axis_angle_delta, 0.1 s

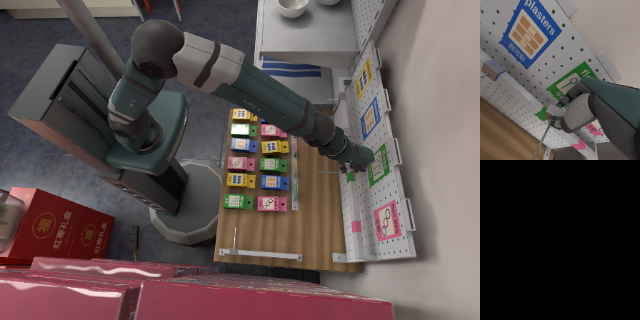R 711 4 297, 11 -9 -99, 99 11 10, 7, tips 15 30 124, 16 61 125, 7 45 63. Base. Camera 508 -317 981, -16 38 -91, 97 22 -7

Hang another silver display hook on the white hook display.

position: 0.9 0.3 -0.7; rotation: 0.57 0.75 0.33 0.4; gripper: 0.0; thumb: 0.1 0.9 -0.3; index: 0.1 -1.0 -0.3; middle: 0.0 -0.1 0.1
